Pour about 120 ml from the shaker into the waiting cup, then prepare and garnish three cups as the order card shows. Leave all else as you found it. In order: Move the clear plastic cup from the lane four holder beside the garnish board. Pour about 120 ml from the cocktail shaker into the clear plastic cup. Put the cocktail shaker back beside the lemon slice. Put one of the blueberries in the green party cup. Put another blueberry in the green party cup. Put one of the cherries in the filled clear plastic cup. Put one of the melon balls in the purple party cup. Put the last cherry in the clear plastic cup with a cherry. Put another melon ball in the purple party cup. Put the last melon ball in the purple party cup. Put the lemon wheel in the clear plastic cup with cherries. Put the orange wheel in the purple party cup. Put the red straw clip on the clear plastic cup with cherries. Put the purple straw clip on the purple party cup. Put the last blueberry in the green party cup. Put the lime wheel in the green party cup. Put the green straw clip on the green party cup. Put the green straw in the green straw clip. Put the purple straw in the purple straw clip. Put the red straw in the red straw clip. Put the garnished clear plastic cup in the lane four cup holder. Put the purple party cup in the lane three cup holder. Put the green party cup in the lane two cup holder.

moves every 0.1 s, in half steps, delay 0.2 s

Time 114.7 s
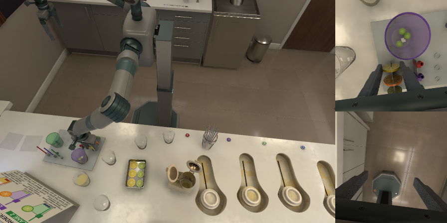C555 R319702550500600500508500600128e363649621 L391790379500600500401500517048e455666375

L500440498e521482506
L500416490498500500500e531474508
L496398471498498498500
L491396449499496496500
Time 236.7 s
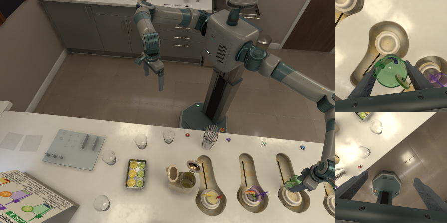C555 R488702444500600500439500579128e473649527 L685773327500600500430500429074e712686406

L512514512
hold
hold
hold
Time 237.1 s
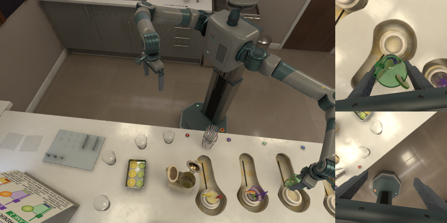C555 R488702444500600500439500579128e473649527 L688777329500600500430500428074e713687408

L505498493
L512498482
L519500465
L528502452
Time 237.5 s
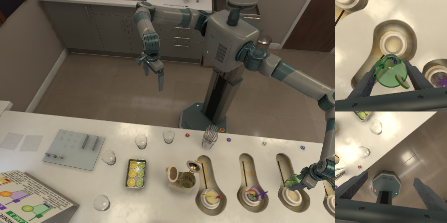C555 R488702444500600500439500579128e473649527 L689777327500600500430500428074e712687407

L528508450
L524516458
L515528474
L508536489
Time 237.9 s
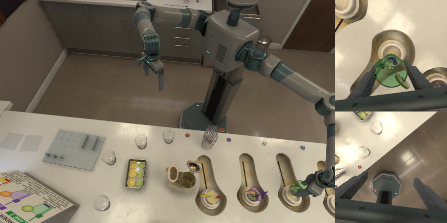C555 R488703443500600500439500579128e473649527 L694779319499600500430500428074e706688400

L504540499
L502536502
L499530504
L500520502
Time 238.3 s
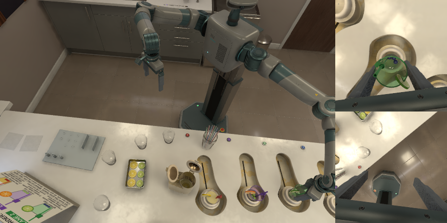C555 R488702444500600500439500579128e473649527 L695787317500600500430500428074e702690397

L499510504
hold
hold
hold
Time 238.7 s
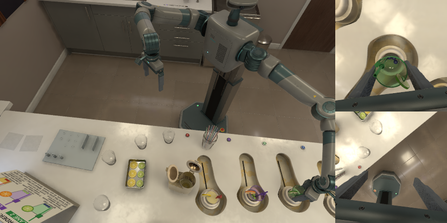C555 R488702443500600500439500579128e473649527 L695790317500600500430500428074e701690396

hold
L501498504500498500521
hold
hold
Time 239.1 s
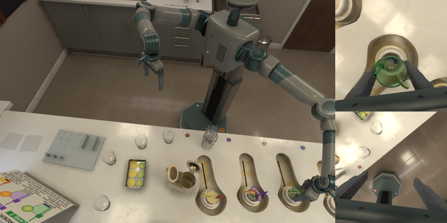C555 R488702444500600500439500579128e473649527 L695790317500600500430500428086e701690396

hold
L499490504
L499478504
L500456502
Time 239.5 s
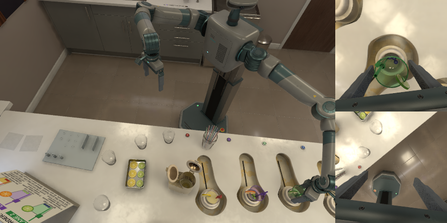C555 R488702444500600500439500579128e473649527 L695790317500600500431500428095e701690397

L500428502
L499406504
L499392506
L501390516502500500512e521494516
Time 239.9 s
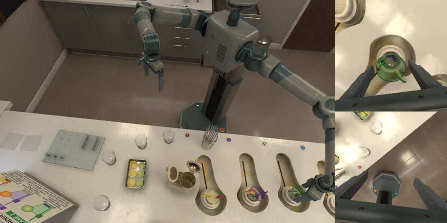C555 R488702443500600500439500579128e473649527 L694779317500600499431499428095e704688399

L503394535e533496531
L505406556500500500527e545498543
L507418571500500498500e551496555
L507436571500500498505
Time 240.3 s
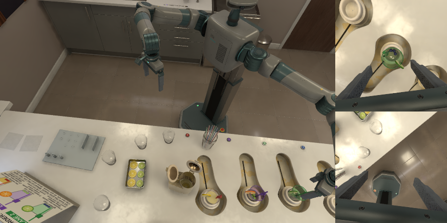C555 R488703443500600500439500579128e473649527 L695760321500600500431499428122e711687406

L503454556
L501472535
hold
L498496508
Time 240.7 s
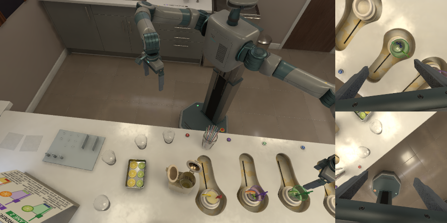C555 R488702444500600500439500579128e473649527 L696751331501600499431500428127e718686414

hold
hold
hold
L501496504
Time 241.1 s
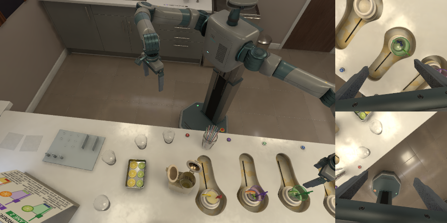C555 R488703443500600500439500579128e473649527 L695751332501600500431500428127e719686414

hold
hold
hold
hold
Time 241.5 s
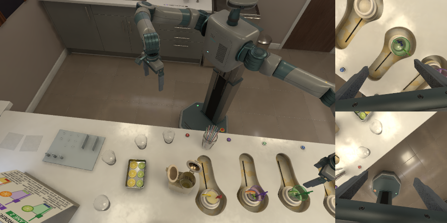C555 R488702444500600500439500579128e473649527 L696751332501600500431500428127e719686414

hold
hold
hold
hold
